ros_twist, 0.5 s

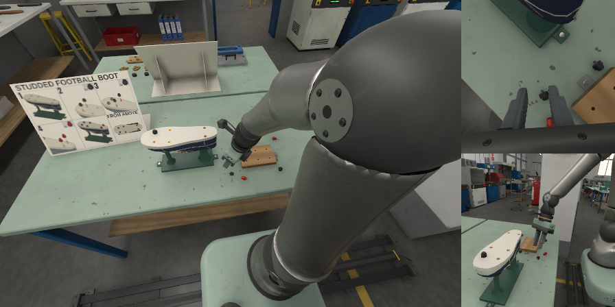R 380 84 87, 16 29 -94, 76 -65 -7, 26. Camera 6 138 631, 60 -10 -79, -16 -99 0

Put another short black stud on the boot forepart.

twist: {linear: {x: -0.015, y: -0.033, z: -0.054}, angular: {x: -0.03, y: -0.12, z: 0.55}}
gripper: {position: 0.026}
